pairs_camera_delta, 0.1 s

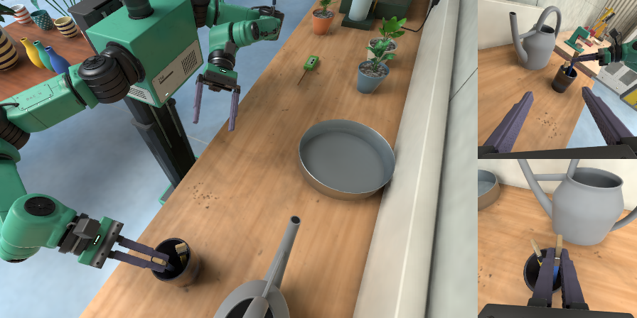R -158 208 487, 79 48 38, -26 83 -50, 9. L -60 -90 590, -10 98 -18, -91 -16 -39, 80. Camera 1584, -8 -57 -82

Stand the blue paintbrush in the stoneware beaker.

R: position x=+2 y=+17 z=+24 rotation rx=-0.1 ry=+0.0 rz=+0.1 grip=-9 | L: position x=+0 y=+0 z=+0
